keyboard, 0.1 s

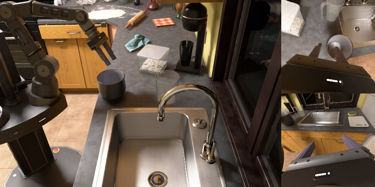R -584 681 493, 87 46 17, 25 -10 -96, 110. L -182 659 1173, 49 85 -21, -39 0 -92, 52. Camera 1758, -2 60 80, 100 4 0

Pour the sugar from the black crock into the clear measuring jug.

L> d1 f4 s1
